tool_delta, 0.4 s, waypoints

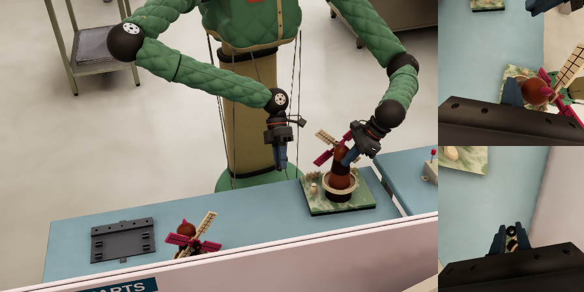R 111 1054 1230, 2 76 -65, 43 -60 -68, 21. L 317 1057 1230, -58 81 -6, -10 0 100, 0. Base. Camera 1269, -5 61 79, 100 8 0

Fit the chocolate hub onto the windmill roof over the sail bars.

R583468448495493446496 L499500500500500500501 B500500500
